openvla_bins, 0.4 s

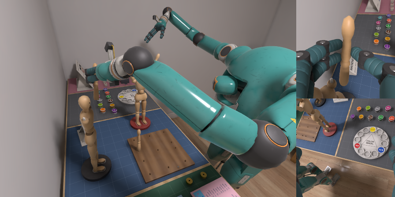R 39 -412 1061, -43 87 -22, -65 -13 75, 126, tips 0 -75 146, 12 74 147, -12 74 147. L -179 -72 536, -66 5 75, 74 -9 67, 11, tips 0 15 146, 12 -12 146, -12 -13 147. Base. Camera 584, 4 -87 -49

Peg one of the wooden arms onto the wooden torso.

128 128 128 128 128 128 255 128 128 128 128 128 128 128 128 128 122 128 127 129 128 125 14 128 128 128 128 128 128 128 128 128 128 128 128
